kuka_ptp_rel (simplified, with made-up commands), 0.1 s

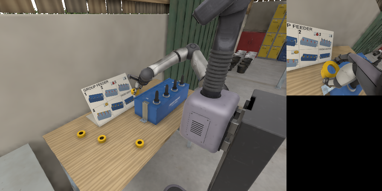R joints 127 36 57 119 70 79 -35, 514 -83 281, 32 23 -92, 58 -81 0, 46, tips 13 11 104, 20 70 105, 5 70 105, -8 36 48. Torso joints 805. Base. Camera -57 482 713, 57 -65 -50, -75 -66 0

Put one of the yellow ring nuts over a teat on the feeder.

PTP_REL {A1 0.38, A2 0.44, A3 -0.07, A4 0.79, A5 0.14, A6 0.37, A7 0.47}
GRIP(31.6)
